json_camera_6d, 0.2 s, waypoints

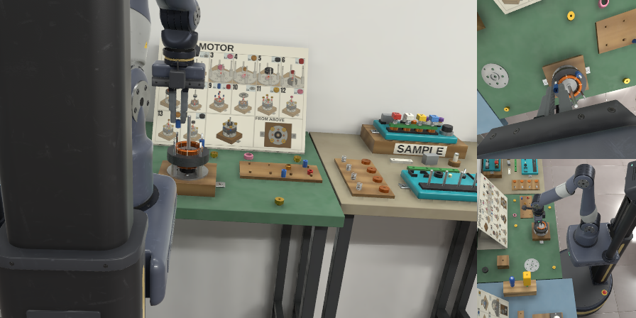R -135 -94 1086, -7 92 39, 100 5 4, 11. Base. Camera 491, 7 -92 -38
{"arm": {"position": [-0.135, -0.094, 1.086], "rotation": [-0.017, -0.391, 0.920, 0.998, 0.054, 0.042], "gripper": 0.011}, "base": [0.000, 0.000, 0.000]}

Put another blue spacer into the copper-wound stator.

{"arm": {"position": [-0.137, -0.089, 1.087], "rotation": [-0.016, -0.390, 0.921, 0.997, 0.058, 0.042], "gripper": 0.000}, "base": [0.000, 0.000, 0.000]}
